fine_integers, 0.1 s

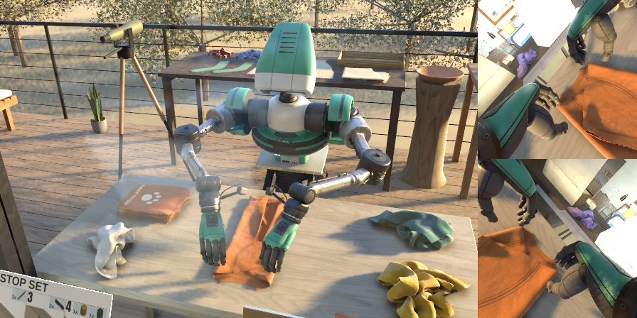R 715 -66 857, 1 4 -100, 92 39 3, 40, tips 15 19 125, 21 74 125, 4 74 125, -13 75 122, -28 77 109. L 698 94 858, 0 -4 -100, -92 40 -1, 40, tips 15 -19 124, 21 -74 125, 4 -75 125, -13 -75 122, -28 -77 109. Base. Camera 1736 356 1733, -85 -29 -45, -31 95 -4
71482,-6634,85679,-17228,-26095,-666,3997,1523,1920,12453,2118,7429,12506,371,7406,12487,-1280,7538,12155,-2759,7673,10902,69792,9377,85833,17099,-26050,522,4010,1505,-1929,12433,2099,-7414,12534,382,-7465,12548,-1264,-7477,12153,-2766,-7673,10900,0,0,0

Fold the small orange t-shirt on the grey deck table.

71524,-6634,85026,-17494,-25961,-718,3965,1535,1948,12378,2115,7448,12508,370,7416,12492,-1282,7520,12152,-2752,7658,10902,70442,8978,84980,17477,-25886,599,4032,1515,-1906,12434,2096,-7418,12532,385,-7470,12544,-1261,-7482,12150,-2762,-7690,10899,-12,-4,-1
